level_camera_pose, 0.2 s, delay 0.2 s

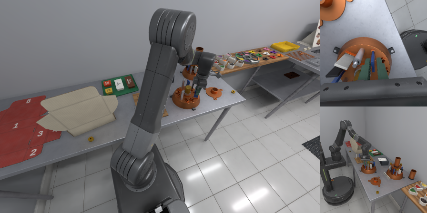R 247 532 578, 0 100 0, -9 0 -100, 14. Base. Head -26 49. Camera 636, 0 76 65, 100 0 0
R562633394500600500491500400014 B500500500 E500500

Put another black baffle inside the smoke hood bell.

R560620394500600500492500400022
